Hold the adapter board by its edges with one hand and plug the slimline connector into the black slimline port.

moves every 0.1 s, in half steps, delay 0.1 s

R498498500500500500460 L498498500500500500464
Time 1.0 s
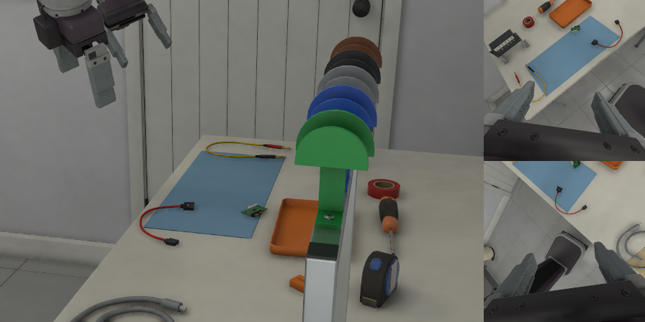C520 R445568505505591541563529428094e400461489 L451583626553576462420530448094e402475630

R501504504495492493460 L506502491508508499500
R506514513489482484460 L517508475519520497500
R511524526484468477485 L530516459529534495500
R518532536481454472500 L540522446536546492500
R523538541477446469500 L548524438539554489500
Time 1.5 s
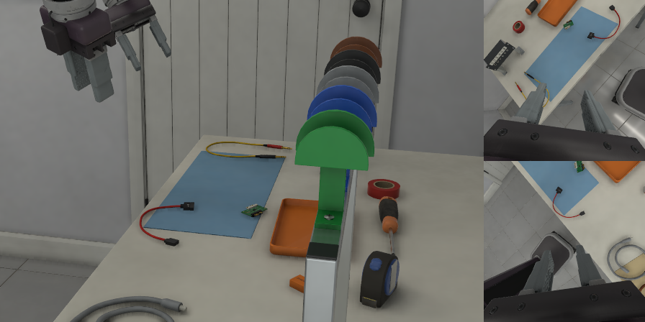C520 R447573510510593534578514439038e401462492 L456586619548581466413539470058e406475625

R525540543478444467500 L549526434537558486500
R523540543475442469500 L549526434537560486500
R522540545473440469500 L549526432537562485500
R522542545473440471500 L549526432537562485500
R522542545473442473500 L549528434537562486500
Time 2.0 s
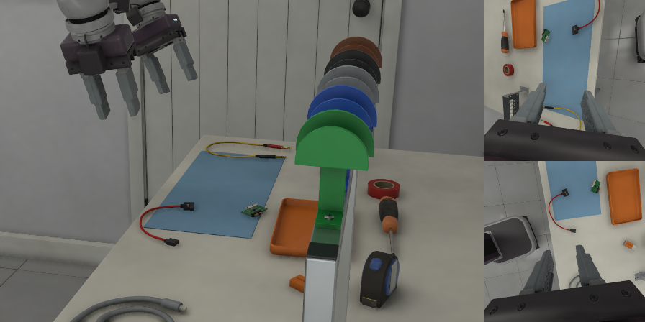C520 R454585522522595520597480490038e405469503 L471594601540587471420548535058e416481610

R524542545473440473500 L551530434537564486500
R524542545470440474500 L553530434535564486500
R524542545468442474500 L553528434533564486500
R524544547468442474500 L550530436531566485500
R522546545466442473500 L550530436529566485500
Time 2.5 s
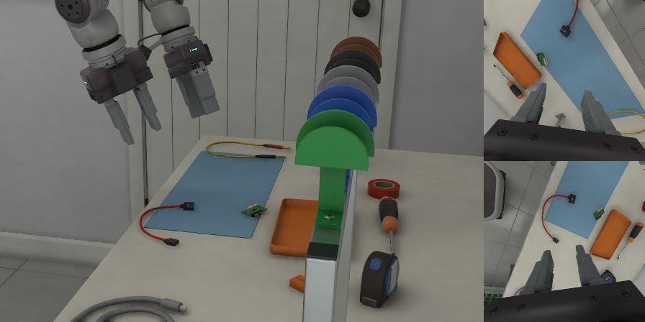C520 R461597534536593509579464550038e411480516 L485603583536591478464535587058e426491595

R522548545466444473500 L550532436530564483500
R522548545464446473500 L550534438530564483500
R521550542463446471500 L548536438530566483500
R521554540461446470500 L548538440528566483500
R519556538461450470500 L547540444525564484500
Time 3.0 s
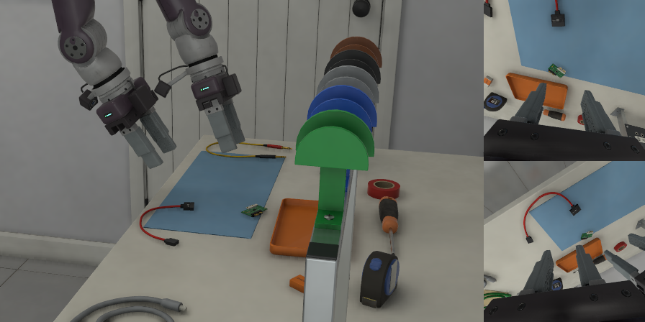C520 R467611546555583502533475591038e417495532 L499613565536591482527509596058e435504582

R516556533463456471500 L539544452523558486500
R511554526466464473500 L529546465520550489500
R505538515477476480500 L516532479514534492500
L505512493
R498500502 L498500500
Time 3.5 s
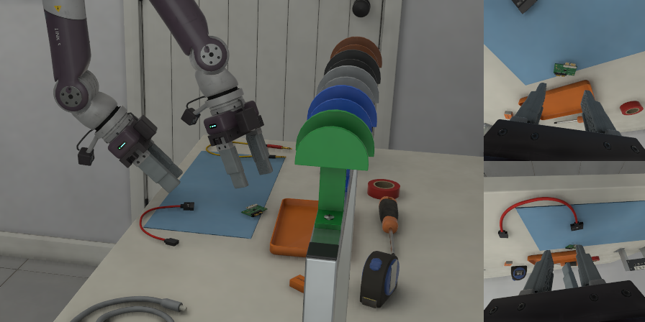C520 R471624553571570500500500600038e417516543 L507624555537591482564489576058e438520575

hold
hold
hold
hold
L498496500
hold
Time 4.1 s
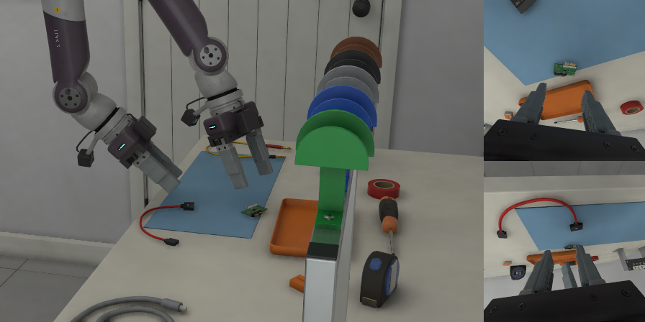C520 R471625553572570501499500600038e417517543 L507624555537591482565489575058e438520575

hold
L498500500
L500512500497502504500
L502526498494502509500
L505540497492500511500
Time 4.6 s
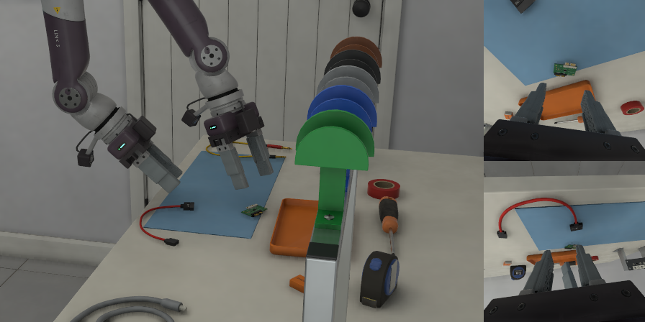C520 R471625553572569501499500600038e417517543 L507625555536591481565490575058e439522576

L507544497492500511500
L502538498495502507500
L498528500
L498514500498500500500
hold
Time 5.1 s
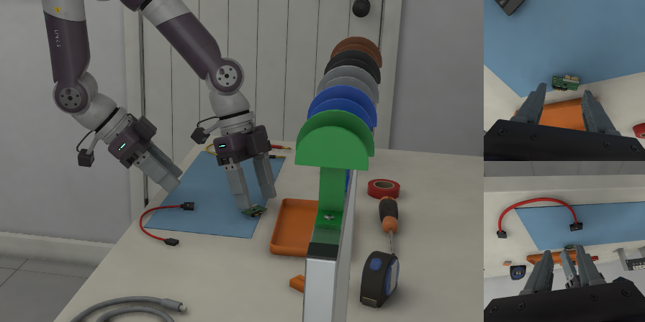C520 R471625553572570501499500600038e417517543 L508635555528593476567499575058e439538578

hold
hold
hold
L496496497
hold
hold
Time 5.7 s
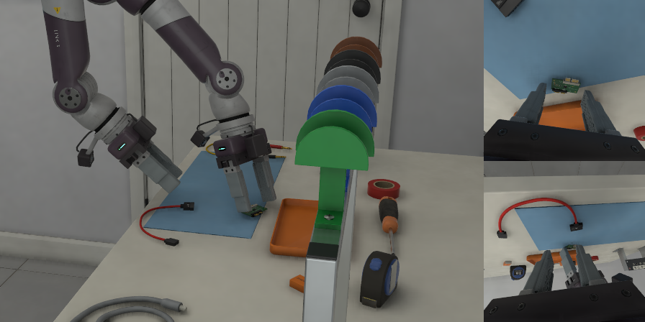C520 R471625553572570501499500600038e417517543 L508636555528593475566500575058e439538578

hold
L498506500500498500497
L498512500
L498510500500500500497
hold
L498500500500500500497
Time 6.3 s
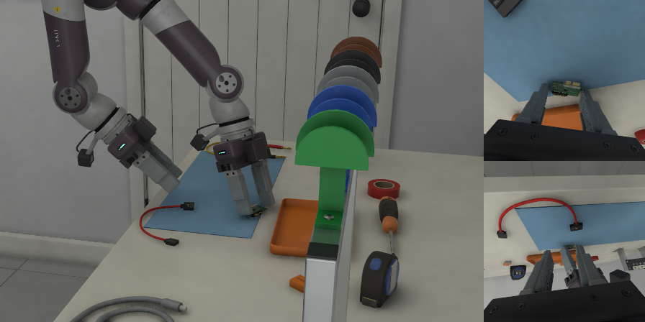C520 R471625553572570501499500600038e417517543 L508638555528593475566500575052e438541578

hold
L498498500500500500497
hold
L496498499500500500497
hold
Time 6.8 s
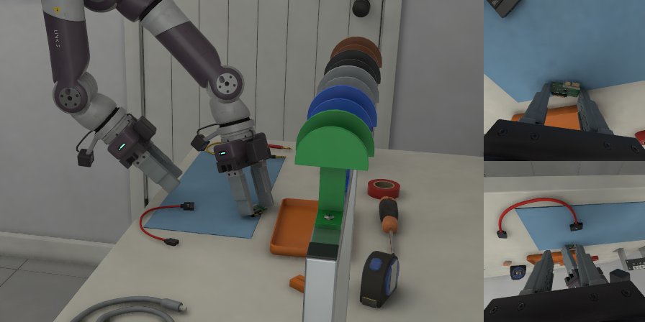C520 R471625553572570501499500600038e417517543 L508638555528593475566500575046e438542578

hold
hold
L491486504502510500496
L484476509504522501500
L479476516504534503500
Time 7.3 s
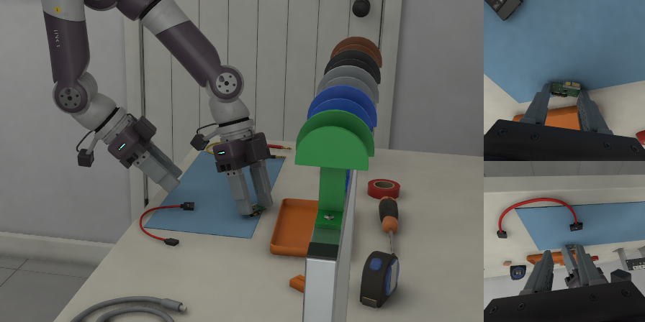C520 R471625553572570501499500600038e417517543 L508638555527593475568500573045e438540579

L471486523503544505500
L471492525503548505500
L471494525502548502500
L469496525500548502500
L469498525500548502500
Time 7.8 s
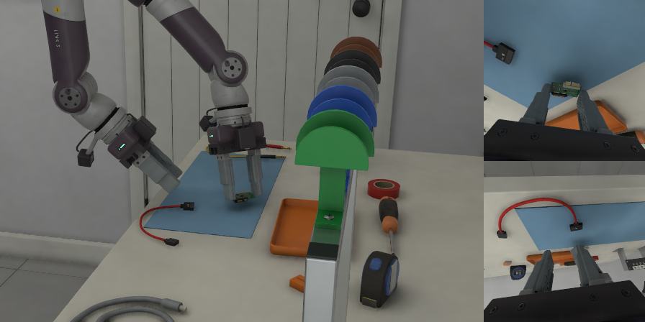C520 R471625553572569501499500600038e417517543 L501634561514594470591500541045e440536584

L469500523498548502500
L469500525496548501500
L471502523494546499500
L472506521494544499500
L479514514496532499500
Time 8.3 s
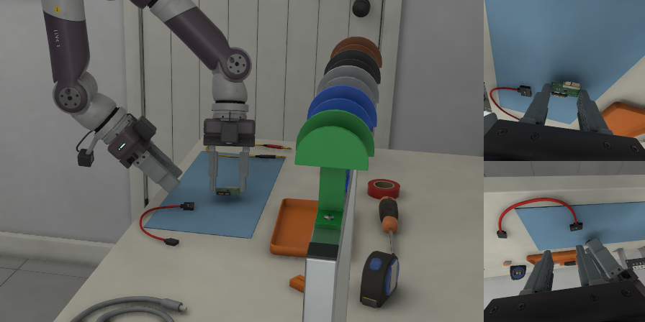C520 R471625553572570501499500600038e417517543 L494635568499594465600500497045e439539590

L486518510498518500500
L491512502
L496502499
hold
hold
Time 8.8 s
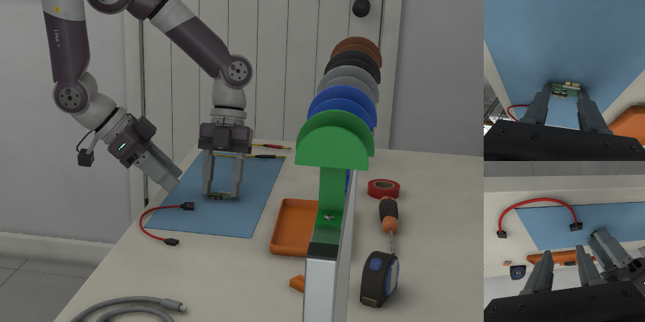C520 R471625554572570501499500600038e417517543 L491638571493593464598500480045e438545592

R505506505 L496498497500500500514
R512514514 L496498499502500500500
R516518521 L499494506513500498500
R520522524500498500500 L500492512525500495500
R520526522 L499492514532500492500
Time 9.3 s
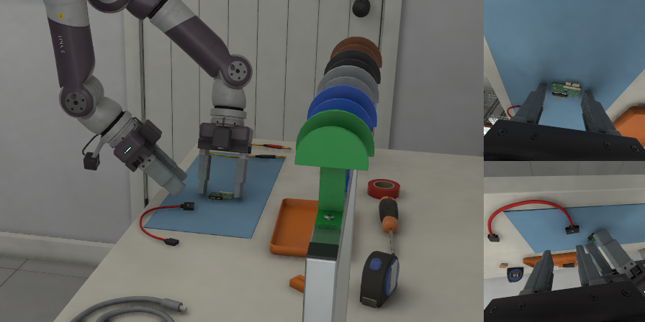C520 R474628557572570501499500600038e418521544 L491638572493594467598500480059e439543591

R517526519 L501494514536500492500
R508524510 L501496514536500494500
R502520502 L500498512531500496500
R498510500 L499496506519500495500
hold
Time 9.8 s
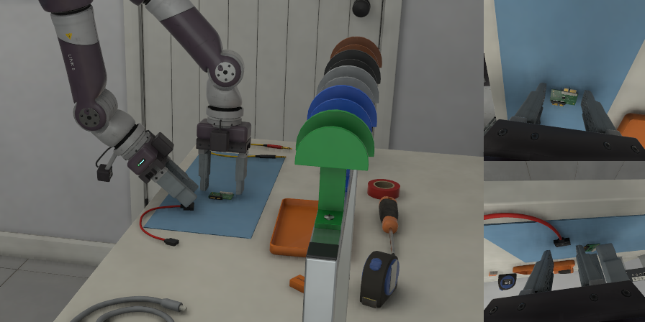C520 R478635561572569501498500600038e418529545 L492638576499600496598500480059e439535583

R498498500 L498498500
hold
hold
hold
hold
R496496497
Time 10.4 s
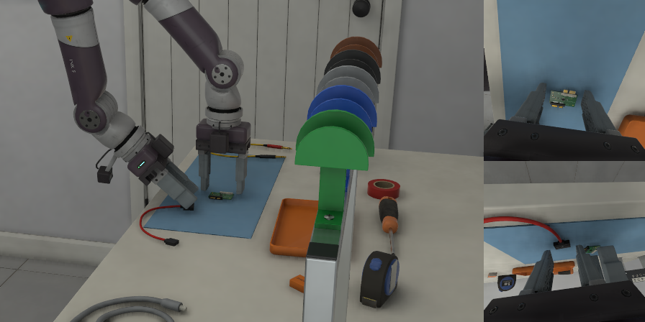C520 R478635561572569501498500600038e418530545 L492638576500600499598500480059e439534582

hold
hold
hold
R500506500498500500497 L498504500502502500497
R500512500 L498510500
R498510498 L498510498502502500497
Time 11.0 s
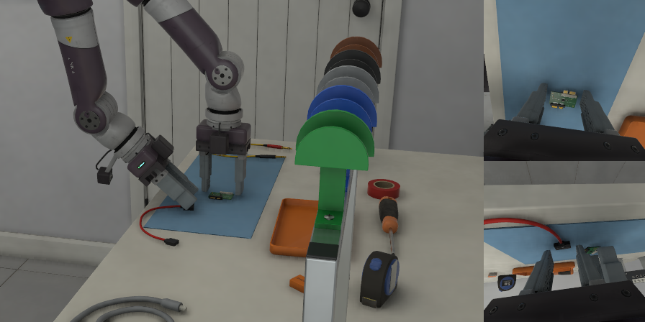C520 R478636561572569501498501600038e418530545 L492638576500600500598500480056e439535582

R498504498 L498504498
R496500497500500500497 L498500500500500500497
hold
R498500500500500500497 L498498500500500500497
hold
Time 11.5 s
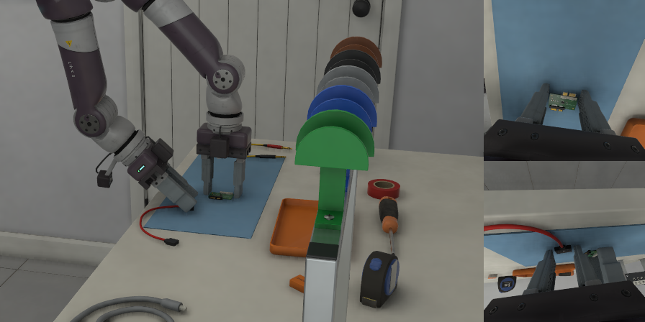C520 R478637561572569501498501600029e418532545 L492640576500600500598501479046e439538582

R498500500502500500497 L496498499500500498497
hold
R498498498500500500497
hold
R500498500500500500490 L498494498500502500490
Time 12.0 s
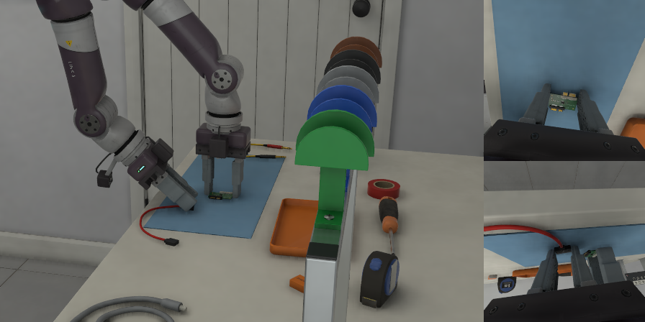C520 R477637561572570501498500600025e418532545 L492640576500600500598500479045e439537582

R500490500500500500490 L497478495500508500490
R498484498500498500490 L498464491500518500490
R498480500500494500500 L499470486500534500500
R500482502498488500500 L495484481500548502500
R501488504498482500500 L496494479500554502500
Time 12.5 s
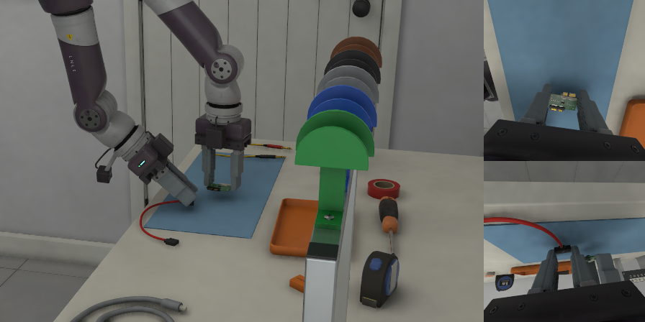C520 R478634561572570503495501600024e418529545 L492634574500600500592500460044e439532581

R499496506498480502500 L498500479500554500500
R501498506500480502500 L498504479498554500500
R501498504500480500500 L498504479498552500500
R499498504500482500500 L496504479500552500500
R501498504500484498500 L498502479500552500500
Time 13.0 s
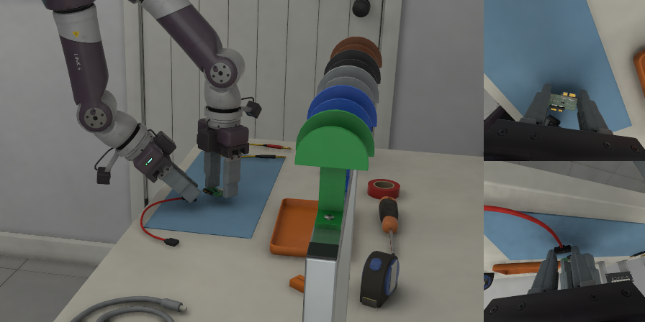C520 R478634563570570515477502597024e420527541 L492635568499600500561501420044e439533578

R503498505498488498500 L497502481498546500500
R504498503498492500500 L496502487498536500500
R502498502500496500500 L497500493498520500500
L496498497500506500500
hold
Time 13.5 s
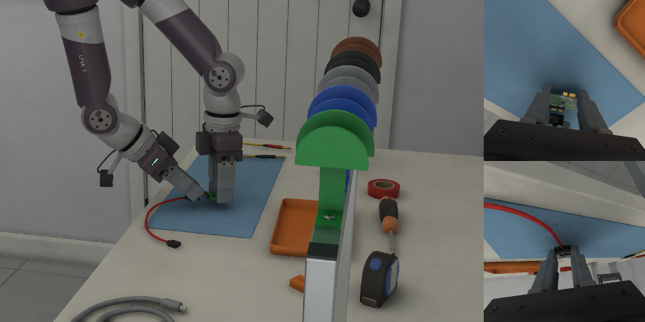C520 R479634564569570520469503595024e421527539 L491636565499600500532500405044e438535576

hold
R500496500502498500500
R501496504502496500500
R505498505
R509498504
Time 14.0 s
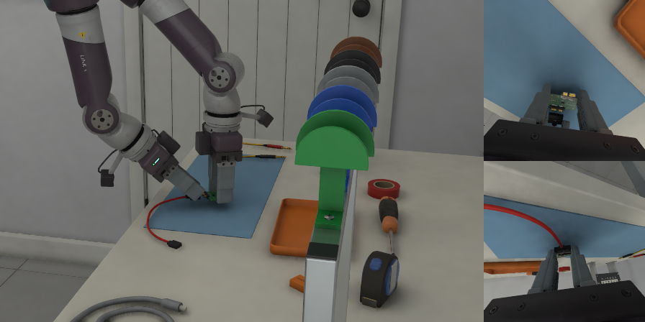C520 R480633564568570522467502594024e422527539 L491636565499600500532500405044e438535575

R509496504500500498500
R509496504501502496500
R511496504
R513494505503502496500
R517494505503502494500
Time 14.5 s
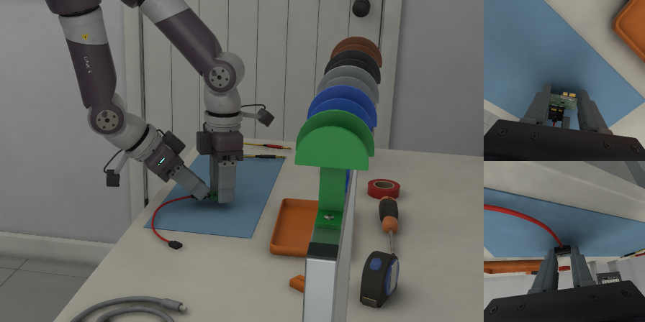C520 R482633565569569521468503595024e422528539 L492636565500600500532500405044e438535576

R519492508503502492500 L490500498500500502500
R517492507
R517492507
hold
R513494505
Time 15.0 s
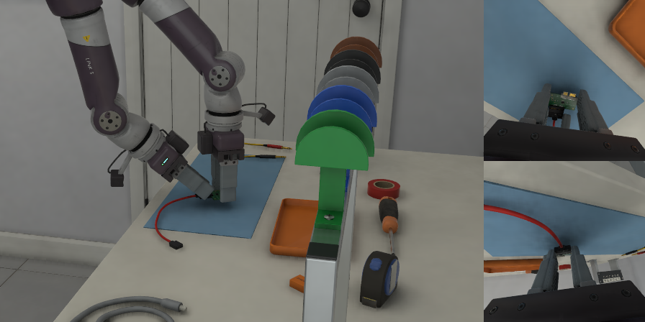C520 R484633566570568521469502595024e422529539 L493636565502600500531500405044e438535576

hold
hold
R502494500500500498500
R494496499500500502500
R490498498499498504500
R491498496
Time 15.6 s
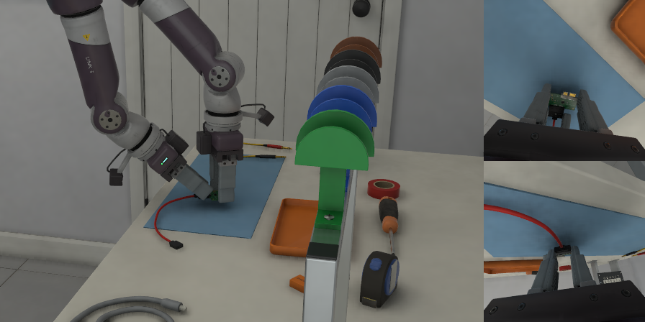C520 R483633566569570521469502595024e422529539 L492636565500600500532500405044e438535576

R492498497500498502500
L498500500
R498504498 L500506500
R500510500500500498500 L500512500
R500512500 L498514500
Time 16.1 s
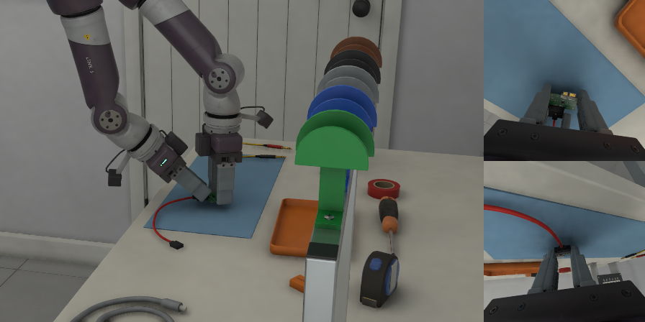C520 R483634565568570521468502595024e422529539 L491637565499600500532500405044e438536575

R498510500 L498512500
R498504500 L498506500
hold
R498498500
hold
hold
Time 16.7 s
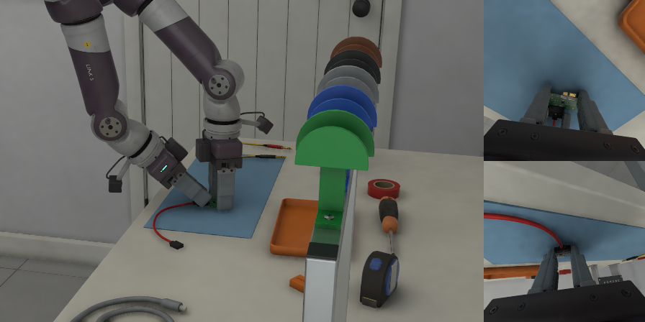C520 R483637566568570521469502595024e422532539 L491639565500600500532500405044e438539576

R498498498500500500514 L498500500500500500513
hold
hold
R498498500 L496500499
hold
hold
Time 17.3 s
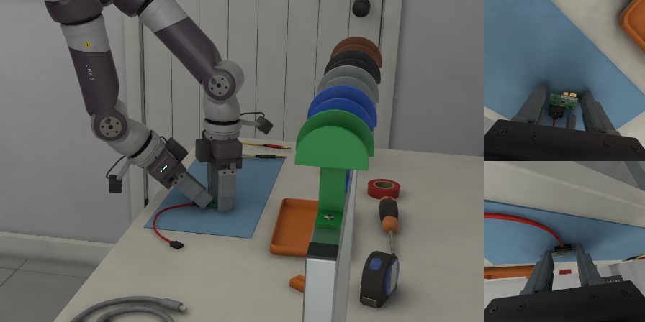C520 R483637565568570521469502595038e422532539 L491640565499600500532500405057e438539576

hold
hold
R489486496 L500474500
R479470492 L504452501500500498500
R470458488499500504500 L511436504498500487500
R460452486499500508500 L517430507496500475500
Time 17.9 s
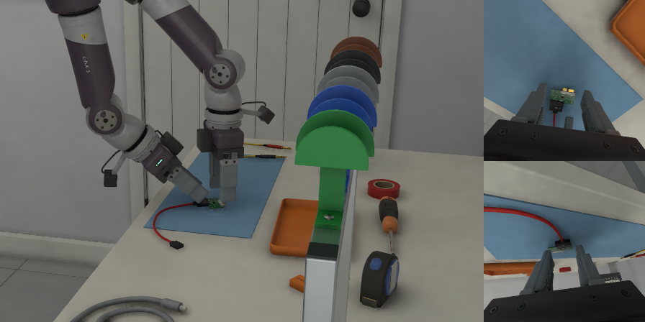C520 R480633564568570521468502595038e422528539 L492633565501600500532499405057e438534576

R452446483496500511500 L521432508496500469500
R450446483495500515500 L521442508496500469500
R454454483495502517500 L521452508495500471500
R462464485495502515500 L517460507496500475500
R477478492 L509476504498500487500
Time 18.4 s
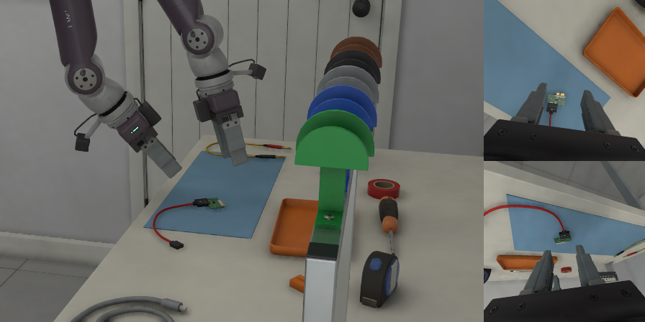C520 R468620560559579519469501595038e419509538 L499618567529595495530486406057e436511578

L502490500499500496500
hold
hold
hold
hold
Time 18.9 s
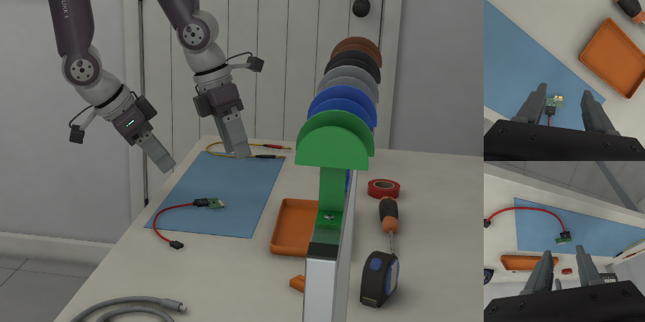C520 R466618560557580518469501595038e418505538 L500616568533594494529484406057e435508578

hold
hold
hold
hold
hold
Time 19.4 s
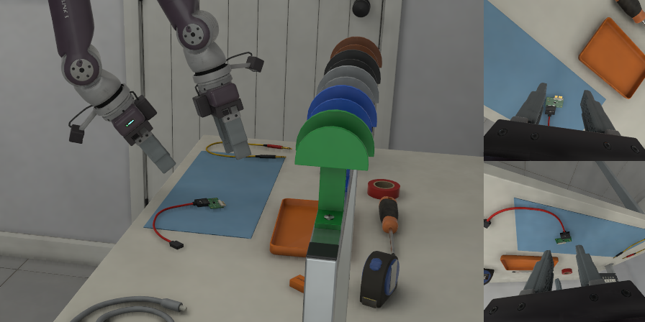C520 R466618560557580518469501595038e418505538 L499616568533594494529484406057e435508578

hold
hold
hold
hold
hold
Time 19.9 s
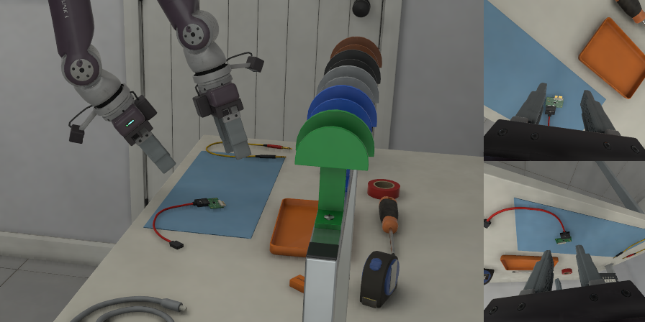C520 R466618560557580518469501595038e418505538 L499616568533594494529484406057e435508578

done
